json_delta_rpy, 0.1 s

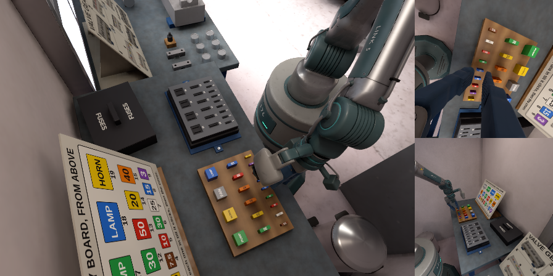R 349 337 948, 25 3 -97, 96 15 25, 21. Camera 602 475 1524, -19 -45 -88, -96 26 7

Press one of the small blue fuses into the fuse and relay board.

{"arm": {"position": {"x": 0.3, "y": -0.2, "z": -0.8}}}
